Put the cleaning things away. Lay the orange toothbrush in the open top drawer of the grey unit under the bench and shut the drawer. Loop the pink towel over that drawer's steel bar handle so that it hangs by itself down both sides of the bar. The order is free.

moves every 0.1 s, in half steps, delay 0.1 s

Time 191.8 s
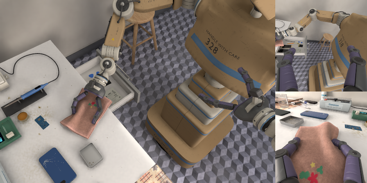C558 R457702345457530415411501545078t500440646i500534647e499647449 L577632339462531587583470547126t500575646i500426647e666605281

Rt500538496i500463486
R502500502t500544491i500453476
Rt500536488i500462479
Rt500527490i500473487
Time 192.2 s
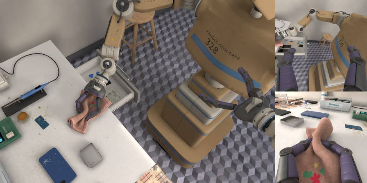C558 R458703345457530415411501545011t500475643i500502636e499647449 L577632339462531587583470547126t500575646i500426647e666605281

Rt500526490i500473487
Rt500527489i500472484
Rt500529488i500471482
Ri500471481
Rt500530487
Ri500470480
Rt500531486
R502492502
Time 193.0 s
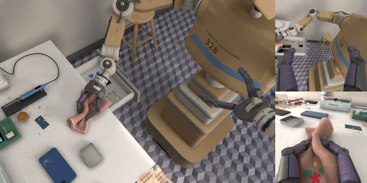C558 R458702345457530415411501545009t500474645i500500639e499647449 L577632339462531587583470547126t500575646i500426647e666605281

R502474502
R505456509504498499500
R513444520509498495500
R520436540514500490500
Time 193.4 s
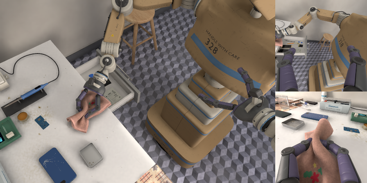C558 R458696347458533416411500545009t500474645i500500639e498641453 L577632339462531587583470547126t500575646i500426647e667605281

R529432559518502487500
R536440579523502483500
R540466591527504482500i500470479
R540494595527504482500
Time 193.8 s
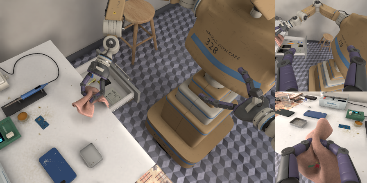C558 R465686362460549423412503548009t500474645i500500640e499627468 L577631339462531587583470547126t500575646i500426647e667605281

R541508600529506484500e516466555
R541516600529506484500e517472549
R541520598527506484500
R539524597525506484500
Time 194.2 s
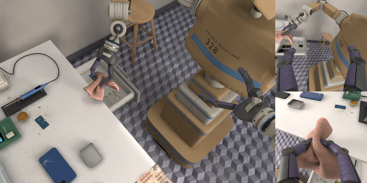C558 R473689382463566435415503552009t500475645i500500640e502622480 L577631339462531587583470547126t500575646i500426647e666605281

R539528597525508484500
R540532595525508484500
R540538595525508484500
R538542593523508485500i500469478e518528541
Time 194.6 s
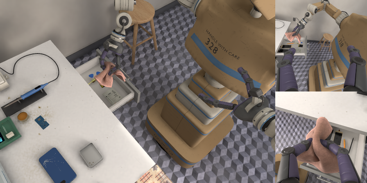C558 R481696402467579449418503557009t500475645i500501640e507623491 L577631339462531587583470547126t500575646i500426647e666605281

R538546593521510485500
R536548593521510483500t500531486
R536548591521510483500
R537548587521510485500
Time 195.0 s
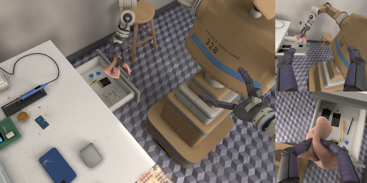C558 R488706421473589462422504563009t500475645i500501641e512630500 L577631339462531587583470547126t500575646i500426647e666606281

R538550591521512485500i500468477
R538550591519512485500
R537550589519512485500
R536554583516510486500
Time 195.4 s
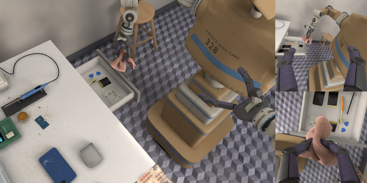C558 R496717440480595476428503569009t500475645i500501641e518635507 L577631339462531587583470547126t500575646i500426647e666606281

R533556570514508490500
R531558560511508494500
R529560549507508495500
R526556539504506499500t500531486
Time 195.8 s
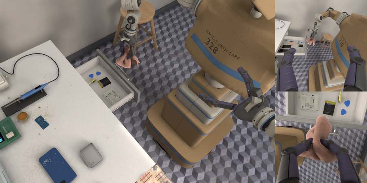C558 R502730453485598484432502573009t500475645i500501641e522638512 L577631339462531587583470547126t500575646i500426647e666605281

R523550532504506501500
R517534523e498498502
R508514511i500467476e498496500
Re498498500
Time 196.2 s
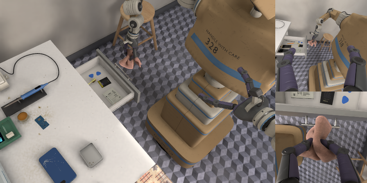C558 R505738458484598486434500575009t500476645i500501641e523638512 L577631339462531587583470547126t500575646i500426647e666605281

hold
hold
hold
hold
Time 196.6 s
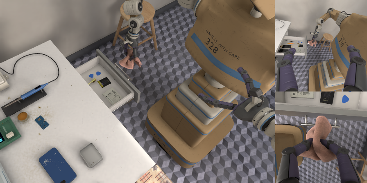C558 R505738457484598486434500575009t500476645i500501641e523638512 L577632339462531587583470547126t500575646i500426647e666605281

hold
R502496498
hold
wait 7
R498514498503502496500
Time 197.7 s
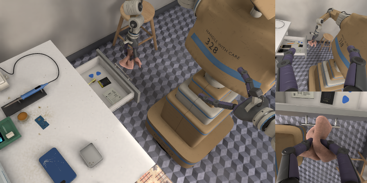C558 R505738457484598486434500575009t500476645i500501641e523638512 L577632339462531587583470547126t500575646i500426647e666605281

R494532497507504491500
R490542496510504489500
R489540494509502491500e459516453
R487528492507502493500e468518459
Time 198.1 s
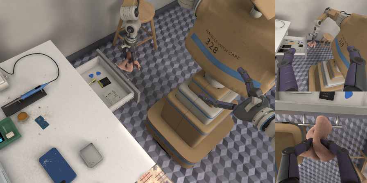C558 R503746456490599492435500576009t500476645i500501641e515639503 L576632339462531587583470547126t500575646i500426647e666605281

R485516490505502493500e475514466
R480500483503502494500
R478492482
R475488480
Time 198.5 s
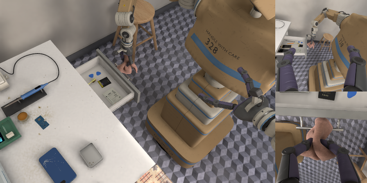C558 R500748453494600494436501577009t500476645i500501641e511641498 L577632339462531587583470547126t500575646i500426647e666606281

R477490480502500500500
R481496481
R482504483
R489516490
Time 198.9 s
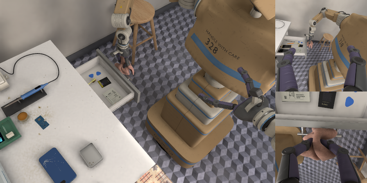C558 R495748450495600495436500577009t500476645i500501641e508642493 L577632339462531587583470547126t500575646i500426647e666606281

R497526495
R500530500500500502500
R500528500498500502500
R500526500498500502500
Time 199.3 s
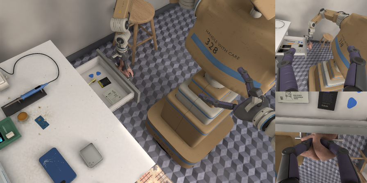C558 R494754449494600495436500577009t500476645i500501641e507644490 L577632339462531587583470547126t500575646i500426647e666606281

R500524498
R500524498
R500524500
R500524500
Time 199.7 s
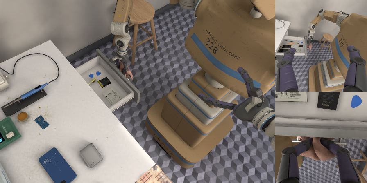C558 R494760449494600495436500577009t500476645i500501641e506647488 L577632339462531587583470547126t500575646i500426647e666606281

R500524498
R500524498
R498522498498500502500
R500516502
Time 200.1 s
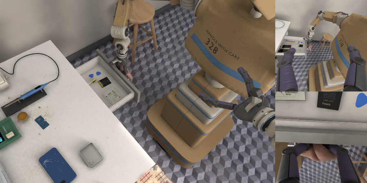C558 R494765448494600494436501577009t500476645i500501641e505650485 L577632339462531587583470547126t500575646i500426647e666605281

hold
hold
hold
hold
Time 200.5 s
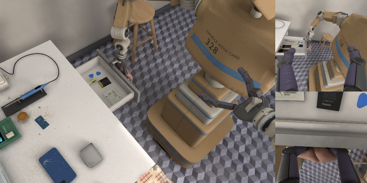C558 R493765448494600493436501577009t500476645i500501641e506651485 L577632339462531587583470547126t500575646i500426647e666606281

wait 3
R504500503504500501500i500468477
Rt500515498i500486495
R506498503t500480507i500533512
Rt500454502i500563507
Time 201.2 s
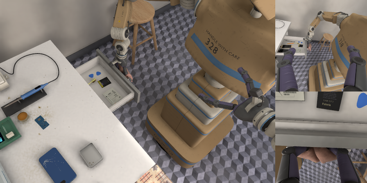C558 R493765448493600495436500577012t500474647i500503643e505651485 L577632339462531587583470547126t500575646i500426647e666606281

R505496505500498502500t500451497i500573499
R506492503t500462490i500560486
R506488503t500470488i500547483
R506486503t500467486i500551480
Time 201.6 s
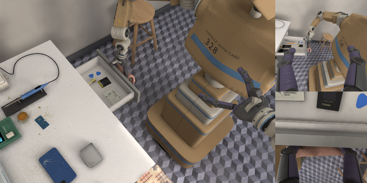C558 R494765448493600494436500577086t500444651i500547653e505651485 L576632339462531587583470547126t500575646i500426647e666606281

R506478503500500502500t500466486i500555476
R506472501498500502500i500559472
R506468501496500501500t500465486i500562468
R506472501495498503500t500466486i500561466
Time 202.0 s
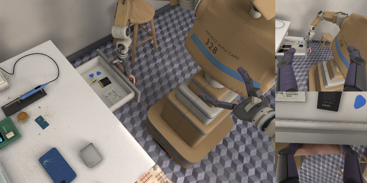C558 R494761448491599494436499577106t500437648i500559651e506648488 L577631339462531587583470547126t500575646i500426647e667605281

R504472501t500495498i500514491
R504472499498500502500t500510507i500477516
R504480501t500513508i500470520
Ri500480511
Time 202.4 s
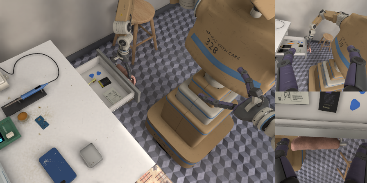C558 R495756448489599492436499577126t500419643i500588640e508646492 L577631339462531587583470547126t500575646i500426647e666606281

Ri500490503
hold
hold
hold
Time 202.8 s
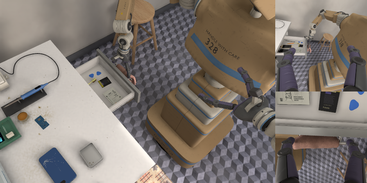C558 R495756448489599492436499577126t500425646i500574647e508646492 L577632339462531587583470547126t500575646i500426647e666606281

hold
hold
hold
hold
